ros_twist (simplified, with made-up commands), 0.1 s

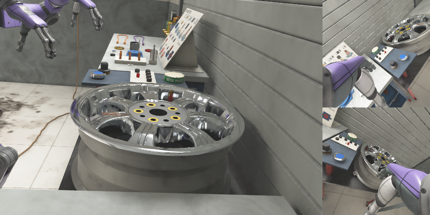R 418 -25 985, 0 0 -100, 100 0 0, 96, tips 15 -12 123, 21 106 124, 4 106 125, -13 107 122. L 390 352 1028, 0 0 -100, -100 0 0, 96, tips 15 12 123, 21 -106 124, 4 -106 125, -13 -107 122. Base. Camera 994 -817 1197, -18 91 -37, 97 23 10

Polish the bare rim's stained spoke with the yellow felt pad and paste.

right_twist: {linear: {x: 0.000, y: 0.000, z: 0.000}, angular: {x: 0.00, y: 0.00, z: 0.00}}
right_gripper: {position: 0.096}
right_thumb: {thumb_x: 0.000, thumb_y: 0.000, thumb_z: 0.000}
right_index: {index_x: 0.000, index_y: 0.000, index_z: 0.000}
right_middle: {middle_x: 0.000, middle_y: 0.000, middle_z: 0.000}
right_ring: {ring_x: 0.000, ring_y: 0.000, ring_z: 0.000}
left_twist: {linear: {x: 0.000, y: 0.000, z: 0.000}, angular: {x: 0.00, y: 0.00, z: 0.00}}
left_gripper: {position: 0.096}
left_thumb: {thumb_x: 0.000, thumb_y: 0.000, thumb_z: 0.000}
left_index: {index_x: 0.000, index_y: 0.000, index_z: 0.000}
left_middle: {middle_x: 0.000, middle_y: 0.000, middle_z: 0.000}
left_ring: {ring_x: 0.000, ring_y: 0.000, ring_z: 0.000}
cmd_vel: {linear: {x: 0.113, y: -0.130}, angular: {z: 0.19}}
